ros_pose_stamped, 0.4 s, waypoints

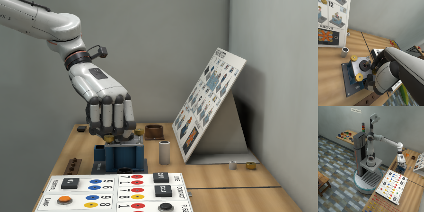R 514 119 77, 1 0 -100, 77 -64 1, 8, tips 25 46 155, 25 89 157, 9 61 105, -14 57 93, -30 56 84. Base. Camera 673 -1046 390, -4 98 -19, 100 4 0
pose: {position: {x: 0.5140, y: 0.1190, z: 0.0772}, orientation: {x: 0.906, y: 0.423, z: 0.003, w: 0.003}}
gripper: {position: 0.0084}
thumb: {thumb_x: 0.0248, thumb_y: 0.0455, thumb_z: 0.1546}
index: {index_x: 0.0248, index_y: 0.0889, index_z: 0.1572}
middle: {middle_x: 0.0090, middle_y: 0.0615, middle_z: 0.1052}
ring: {ring_x: -0.0140, ring_y: 0.0572, ring_z: 0.0935}
little: {little_x: -0.0305, little_y: 0.0559, little_z: 0.0843}
base: {forward: 0.0000, left: 0.0000, turn_left: 0.000}

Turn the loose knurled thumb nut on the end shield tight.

pose: {position: {x: 0.5133, y: 0.0844, z: 0.0777}, orientation: {x: 0.906, y: 0.422, z: 0.003, w: 0.001}}
gripper: {position: 0.0074}
thumb: {thumb_x: 0.0241, thumb_y: 0.0453, thumb_z: 0.1546}
index: {index_x: 0.0253, index_y: 0.0867, index_z: 0.1560}
middle: {middle_x: 0.0087, middle_y: 0.0618, middle_z: 0.1047}
ring: {ring_x: -0.0142, ring_y: 0.0573, ring_z: 0.0932}
little: {little_x: -0.0302, little_y: 0.0559, little_z: 0.0848}
base: {forward: 0.0002, left: 0.0000, turn_left: 0.000}
